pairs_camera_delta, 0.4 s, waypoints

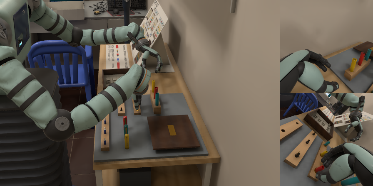R -10 43 1194, 2 83 56, 8 -56 83, 21, tips 13 23 105, 20 57 105, 5 54 106. L 47 -101 1357, -12 95 -27, -99 -8 15, 36, tips 12 -15 104, 20 -63 105, 5 -64 105. Base. Camera 661, 0 -88 -48

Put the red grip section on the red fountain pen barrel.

R: position x=+0 y=+5 z=+3 rotation rx=+0.0 ry=+0.2 rz=+0.7 grip=-14 thumb thumb_x=+0 thumb_y=+8 thumb_z=+0 index index_x=+0 index_y=-6 index_z=+0 middle middle_x=+0 middle_y=-8 middle_z=+0 | L: position x=-1 y=+0 z=+1 rotation rx=+0.1 ry=+0.2 rz=-0.1 grip=-1 thumb thumb_x=+0 thumb_y=+0 thumb_z=+0 index index_x=+0 index_y=+0 index_z=+0 middle middle_x=+0 middle_y=+0 middle_z=+0 | base forward=+1 left=+1 turn_left=+0.0
